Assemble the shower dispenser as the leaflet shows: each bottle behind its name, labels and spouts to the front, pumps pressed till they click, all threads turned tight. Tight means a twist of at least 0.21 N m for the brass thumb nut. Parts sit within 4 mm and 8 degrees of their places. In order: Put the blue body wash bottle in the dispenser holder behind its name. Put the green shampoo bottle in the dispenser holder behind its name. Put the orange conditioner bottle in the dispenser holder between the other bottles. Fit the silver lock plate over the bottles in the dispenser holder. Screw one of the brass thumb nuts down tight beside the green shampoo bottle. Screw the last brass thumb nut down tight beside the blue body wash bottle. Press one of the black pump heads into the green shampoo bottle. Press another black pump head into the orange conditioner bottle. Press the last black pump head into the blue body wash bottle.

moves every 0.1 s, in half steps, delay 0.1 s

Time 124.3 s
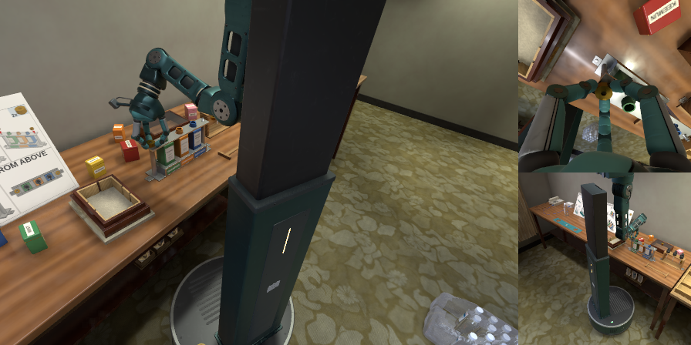C538 R426623440499600499550501586022t500479652i516509652m484509651e490575418

R502498501500612500500
R502498501501616503500
R502498501501612503500
R500500500499608502500t500507497i493496496m508495496
R499498502499580502500t500503499i497498499m504498499
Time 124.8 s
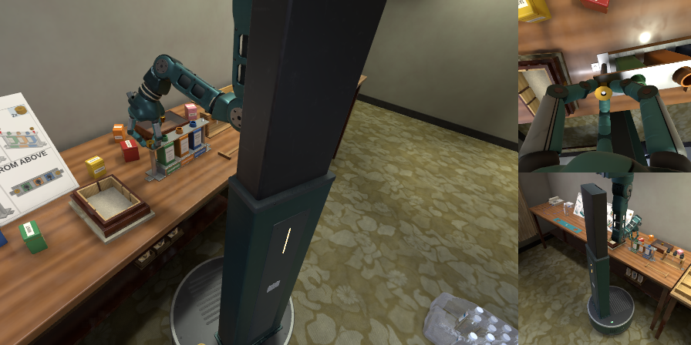C538 R426623440500600500600500509022t500479652i516509651m484510651e503574411

R499498502501542503500t500499500i501500500m499500500
R499498502502486501500
R500500500503434499500t500498500i502501500m499500499
R500502500501402498500t500498500
R499500502500388500500
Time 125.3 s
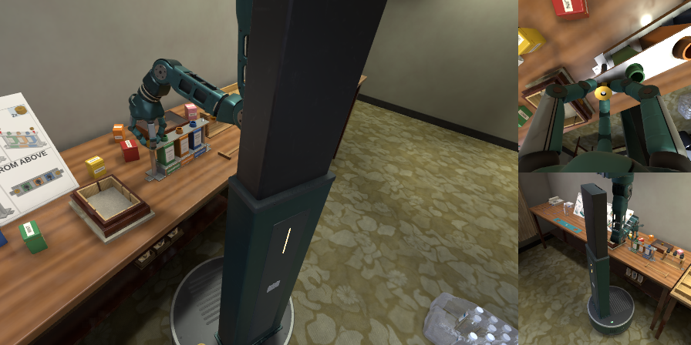C538 R426623440499600500600501502026t500477653i517510652m481511652e503574411

R499498502499384502500i501501500m499500500
R497498501500384500500i502501500m499501501
R498500499500406500500t500505500i497498501m502499501
R498500499500446500500i497498501
R500500500498480499500t500505500m504498500
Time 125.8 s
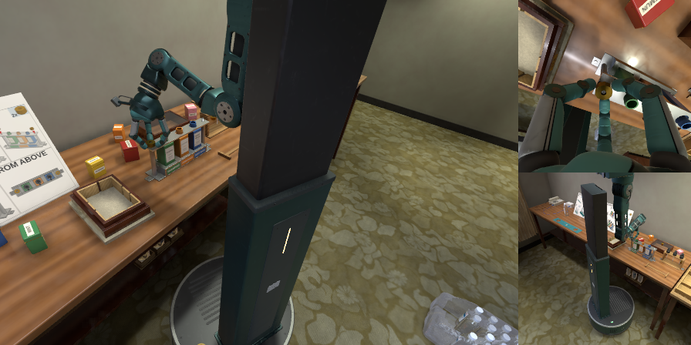C538 R426623440499600500551501586026t500478653i518510652m482511652e490575419

Rt500502499i498499499m502499499
R502500501501524498500t500505497i494496496m506497497
R502502501501570498500t500508496i489494494m510495495
R502500501500604500500t500509496
R502500501499614502500t500507497i492495496m508495496
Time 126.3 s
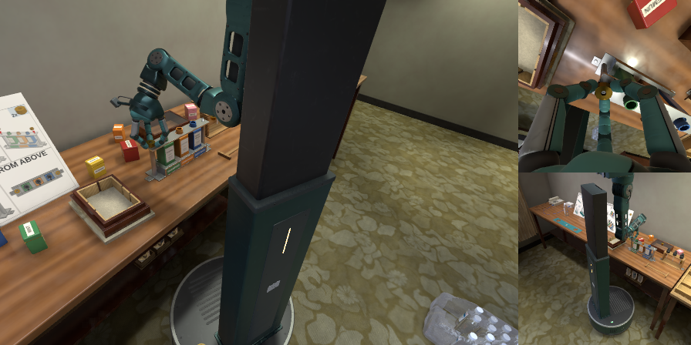C538 R426623440500600500565500576022t500479652i516509652m484510652e492575417

R500500500501612503500t500508497i491495496m509495496
R500500500502610501500
R499498502500592500500t500505498i495497498m505497498
R497498501499558502500t500501500i499500500m501499500
R499500502501510503500t500499500i501500500m499500500
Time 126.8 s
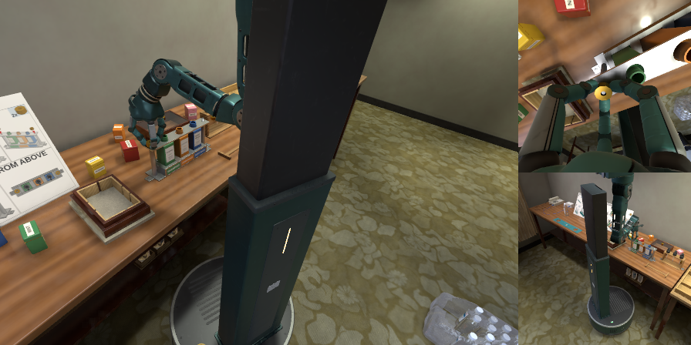C538 R426623440500600500599500486022t500479652i516509652m483510652e504574411

R499500502502454501500t500498500i501501500
R499500502501412498500t500498499i502501499m499501499
R498500499501392498500t500498499
R498500499500384500500t500499500
R499500502500384500500
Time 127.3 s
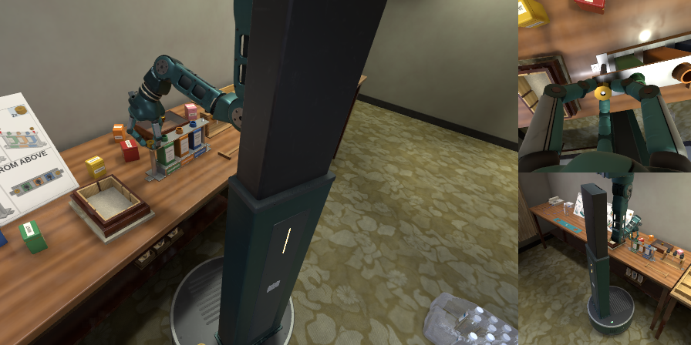C538 R426623440500600501591500542028t500476652i518510651m481511652e497575414

R499500502498394499500t500502501i499499501m501499501
R500498500498430499500t500504500i498499501m503498501
R500500500498468499500t500505500i497498501
R500500500500490500500t500502499i499499499m502499499
R502500501500508500500t500505498i495497497m505497497
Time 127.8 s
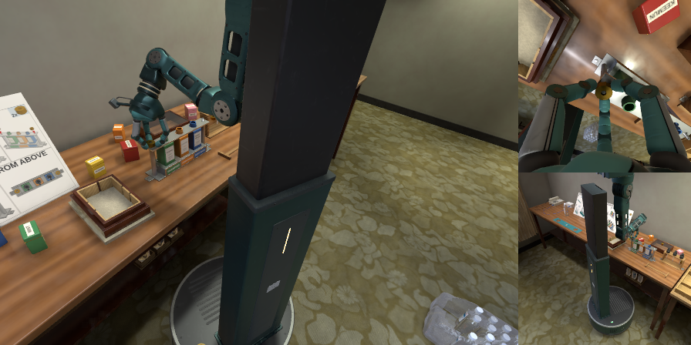C538 R426623440499600500547501588025t500478653i517510653m483510653e489574419

R502502501500552500500t500508496i491495495m510495495
R502500501500592500500i491495495m510494495
R502500501500612500500
R502500501500616500500
R502498501500612500500m509495495
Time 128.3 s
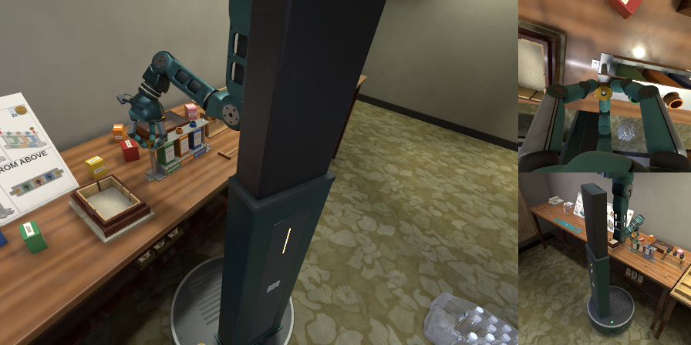C538 R426623440500600500585500552022t500479652i516509651m484509652e497575414

R500498500499604502500t500506497i494496497m507496496
R499500502501574503500t500503499i498499499m503498499
R499498502t500499500i501500500m499500500
R499498502502474501500t500498500
R500500500500426500500t500498500i502501500m499500500
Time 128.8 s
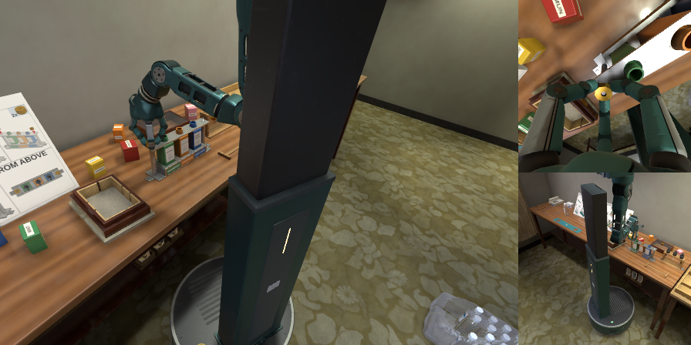C538 R426623440499600500598501482024t500478652i516509651m482510652e504574411

R499502502500398500500t500499500
R497500501500388500500
R499500502500384500500
R499500502500386500500i501501501
R500500500500414500500t500504500i498499501m503498500
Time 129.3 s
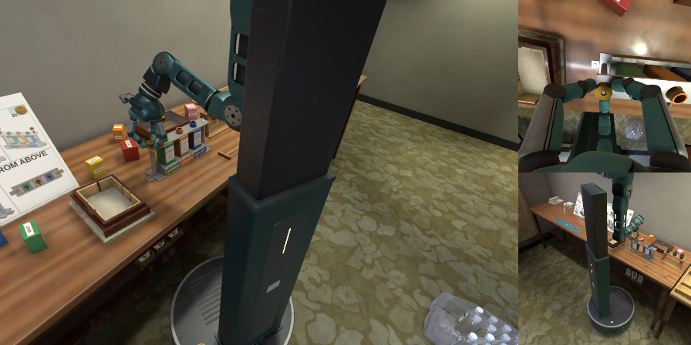C538 R426623440499600500572501570027t500476652i518510651m482510652e492575417

R498500499500454500500
R500500500500482500500t500504500i496498500
Rt500501499i498499499m502499499
Rt500504498i494496497m507496497
Rt500505497i493496496m507496496
